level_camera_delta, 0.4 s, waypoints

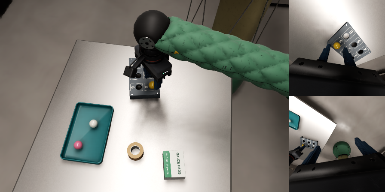R -253 367 631, 0 100 0, -57 0 82, 110. L 7 609 395, 0 100 0, -57 0 82, 40. Camera 672, -3 87 49, 100 3 0

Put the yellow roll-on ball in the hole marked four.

R500500500500500500500 L500521500500500500500
